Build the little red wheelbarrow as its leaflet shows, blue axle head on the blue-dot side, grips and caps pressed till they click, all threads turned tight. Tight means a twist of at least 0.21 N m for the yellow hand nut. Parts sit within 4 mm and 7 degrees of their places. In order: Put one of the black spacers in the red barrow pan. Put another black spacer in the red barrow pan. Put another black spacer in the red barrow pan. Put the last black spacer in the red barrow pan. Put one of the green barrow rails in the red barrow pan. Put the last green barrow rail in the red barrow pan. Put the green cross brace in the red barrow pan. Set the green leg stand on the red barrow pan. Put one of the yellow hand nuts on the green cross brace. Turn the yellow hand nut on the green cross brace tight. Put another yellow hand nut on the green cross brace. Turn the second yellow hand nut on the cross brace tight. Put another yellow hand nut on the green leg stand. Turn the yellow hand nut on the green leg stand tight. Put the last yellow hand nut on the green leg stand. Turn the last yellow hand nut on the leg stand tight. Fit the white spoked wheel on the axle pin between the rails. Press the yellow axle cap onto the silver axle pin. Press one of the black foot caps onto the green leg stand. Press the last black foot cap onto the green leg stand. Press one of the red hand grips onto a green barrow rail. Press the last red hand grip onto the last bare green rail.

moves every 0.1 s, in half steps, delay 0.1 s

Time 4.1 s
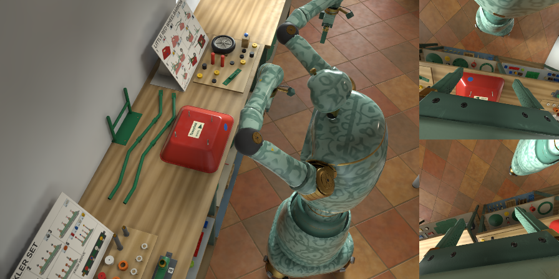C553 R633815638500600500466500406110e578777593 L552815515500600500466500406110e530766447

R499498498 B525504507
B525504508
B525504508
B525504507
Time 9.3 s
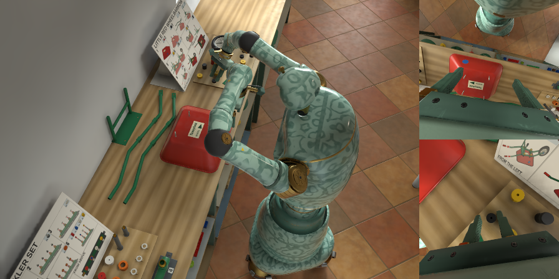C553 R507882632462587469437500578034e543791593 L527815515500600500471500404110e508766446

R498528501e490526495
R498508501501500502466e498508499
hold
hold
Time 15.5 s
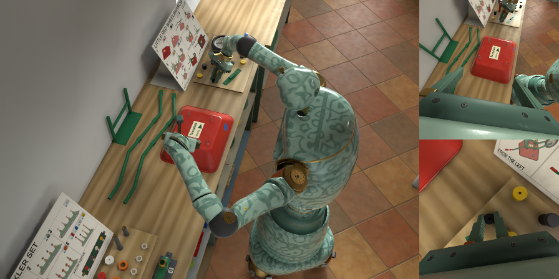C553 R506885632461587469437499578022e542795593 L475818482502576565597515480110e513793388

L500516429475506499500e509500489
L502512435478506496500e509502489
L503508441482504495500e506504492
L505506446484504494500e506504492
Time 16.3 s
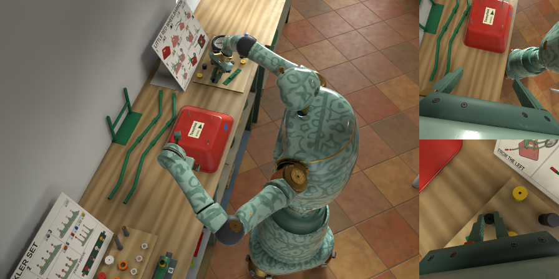C553 R506885632461587469437499578022e542795593 L476822458510589544596504471110e517795383

L506500477493500496500
L506498484494500495500
L503498489
hold
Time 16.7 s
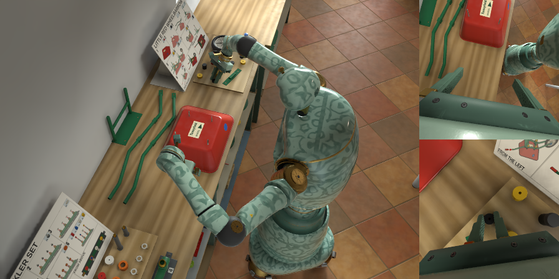C553 R506885632461587469437499578022e542795593 L477822455513590541596500470110e517794383

hold
hold
hold
L502500499
L502498499
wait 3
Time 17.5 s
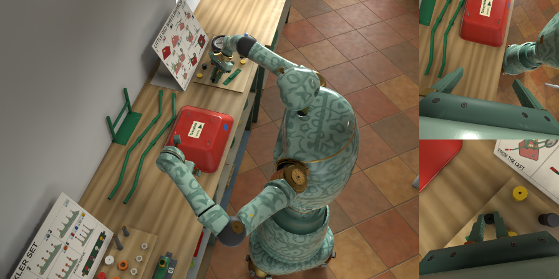C553 R506885632461587469437499578022e542795593 L477822454513590541596500470110e517794383

R500460500
R502418499
R509390495 L504498499
R519382492
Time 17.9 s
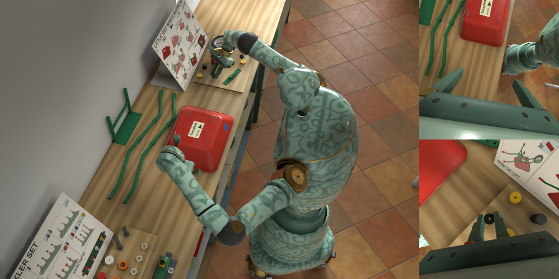C553 R507871632461587470437499578022e543785589 L477822454513590541596500470110e517794383

R531378493
R541382490
R545386489
R545390489
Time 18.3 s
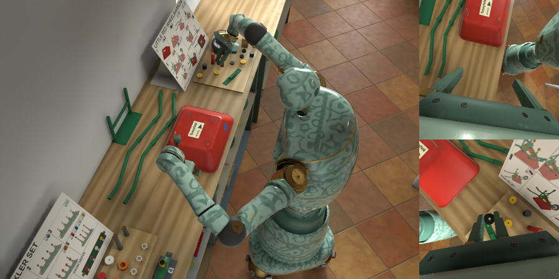C553 R515846630461587470437498578022e550767583 L477822454513590541596500470110e517794383

R537410491
R527434494
R515466495
R506488498
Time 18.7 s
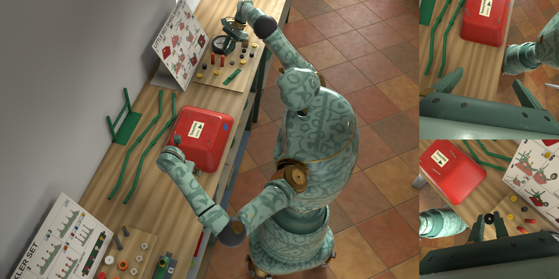C553 R521832628461587470437499578022e556758579 L477822454513590541596500470110e517794383

hold
hold
R503478537516510485500
R502452577533520469500
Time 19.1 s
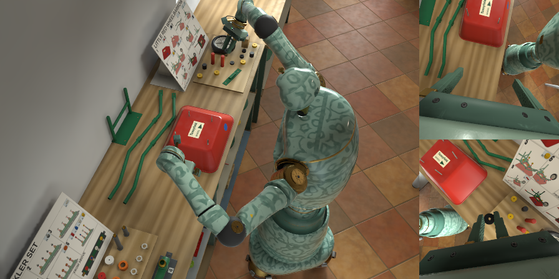C553 R521830631464590474439499579022e555759578 L477822455513590541596500470110e517794383

R494428593548526457500
R485414592558530449500
R472404569569534444500
R459400544579534441500
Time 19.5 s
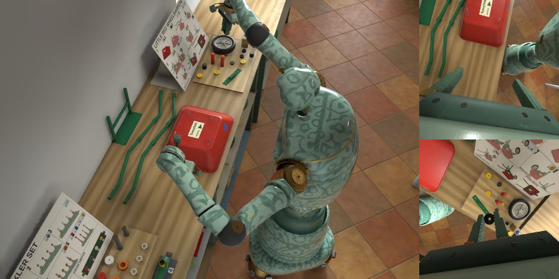C553 R518812650498599517455484588022e546768573 L477822455512591541596500470110e517794383

R453412516583532442500
R454426499586530445500
R463440488589530447500
R474448483589530449500
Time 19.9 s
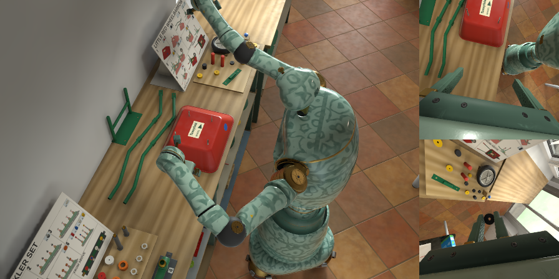C553 R509795650542564565462448576022e535785567 L477822454513590541596500470110e517794383

R490450482588530451500
R505450482588530451500
R517444478588530451500
R523438472590532451500
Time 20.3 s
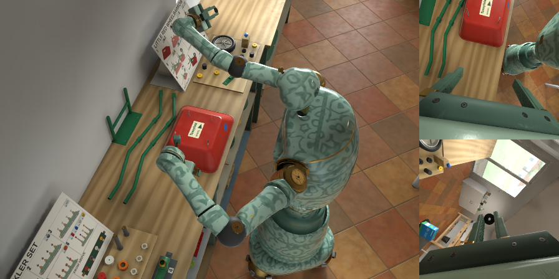C553 R509785646569498572452424543022e530804568 L477822454513590541596500470110e517794383

R526434461590534451500
R523436450590536451500
R514440433588536451500
R501446420587536449500
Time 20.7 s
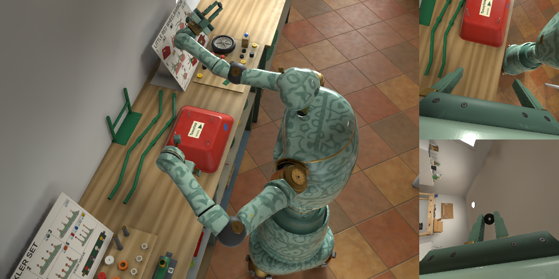C553 R513771635571437532431428509022e532819577 L477822454513590541596500470110e517794383

R489458405587536449500
R477474394587536449500
R464494385588536451500e531544547
R452514381590536451500e533534547
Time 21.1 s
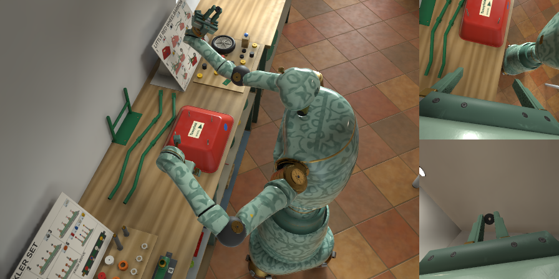C553 R508766614542415467410458492022e538831586 L477822454513590541596500470110e517794383

R444536381590536452500e534530546 Le496506501
R438558381591536454500
R436576388588532459500
R437590392589530461500
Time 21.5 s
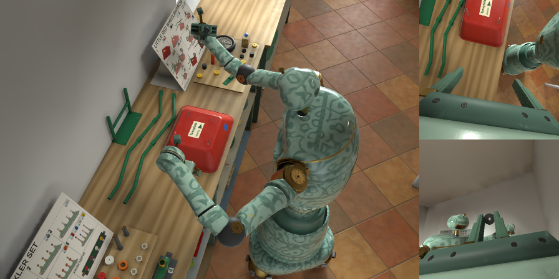C553 R494777589503447415400493500022e545836594 L477822454513590541596500470110e517795383

R438598397585526464500
R443600404580522468500e508496514
R445598406578518473500e499490502
R451594406574516476500e490486495
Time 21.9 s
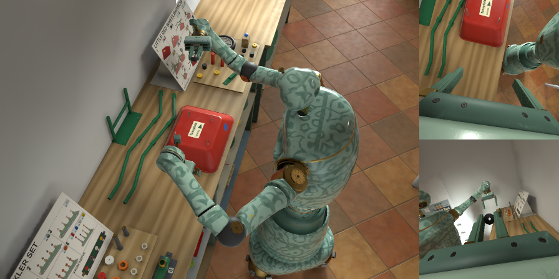C553 R481798568482505402402512519022e547836598 L477822454513590541596500470110e517795383

R458588402569512480500
R464580400564510483500
R469576396563508486500
R474574397559508487500e466480456
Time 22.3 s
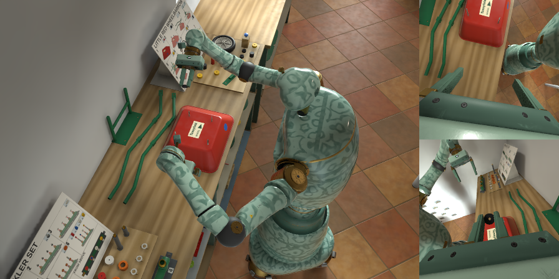C553 R473816547479552417406513532022e542832593 L477822454513590541596500470110e517795383

R477578400557512489500e468484449
R480582410558516491500e473486450
R482578441552520493500e482482468
R485570471543522496500e487480485
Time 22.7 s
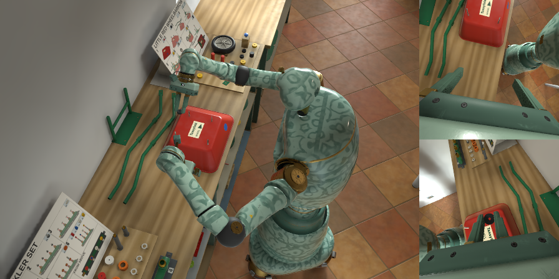C553 R468833529477582447411505546022e536829583 L477822454513590541596500470110e517795383

R491542492525514499500e495486497
hold
hold
R502498499500500500500
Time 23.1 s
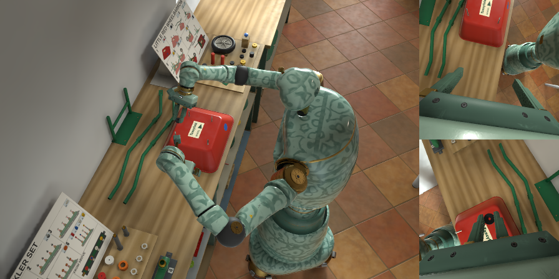C553 R467839528474587458414500552022e536827583 L477822454513590541596500470110e517795383

Re501482512
Re505462526
Re507450531
R502500499500500500500e509448529
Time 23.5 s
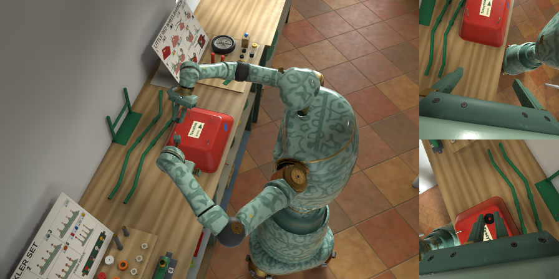C553 R467839528474587458415499552022e537820587 L477822454513590541596500470110e517795383

R502500499e509446524
Re510444520
R502498501e511442517
Re510440512
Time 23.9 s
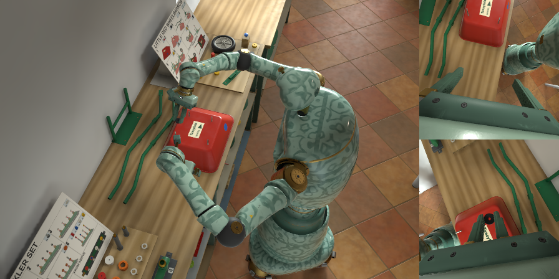C553 R467839528474587458415499552022e539808591 L477822454513590541596500470110e517795383

R502500501499500498500e510442505
Re504464499
hold
hold
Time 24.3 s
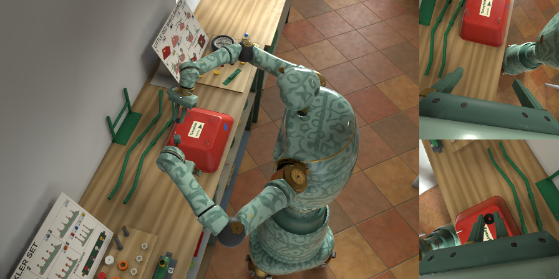C553 R467839528475587458415500552022e540800592 L477822454513590541596500470110e517795383

R500498500
hold
R493514498501502502500
R476544495499502504500
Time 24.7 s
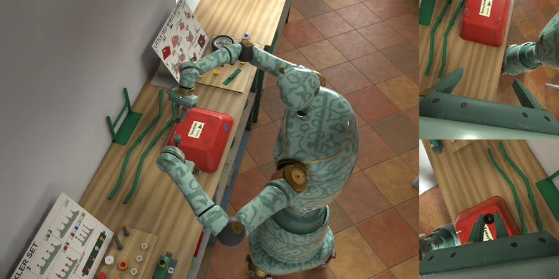C553 R466840528474587458415499552022e540801592 L477822454513590541596500470110e517795383

R469564493497502505500
R480562496
R496544499
R502518501
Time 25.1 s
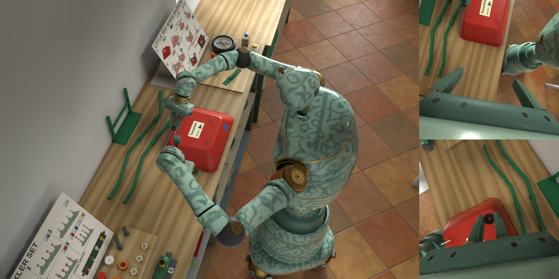C553 R462852527472586458415498553022e538809590 L477822454513590541596500470110e517795383

hold
hold
R502510501499502498500
R503520503
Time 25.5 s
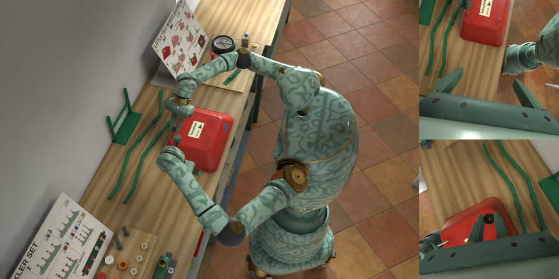C553 R462853527472586458415499553022e538809590 L477822454513590541596500470110e517795383

R502520501
R502514499
R502508499
hold
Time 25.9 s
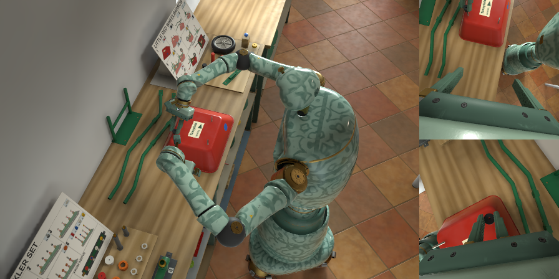C553 R462857527472586458416499554022e538811590 L477822454513590541596500470110e517795383

hold
hold
R502516499
R502534499
R500538500
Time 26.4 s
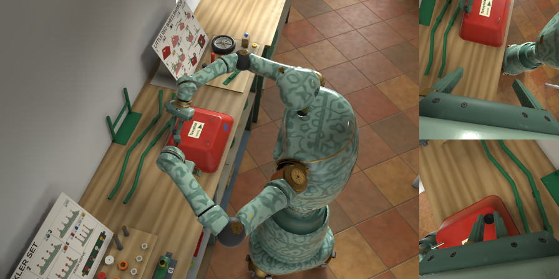C553 R462860527472586458416499554022e538813590 L477822454513590541596500470110e517795383

R500530500
R502518499
R502506499500502500513
hold
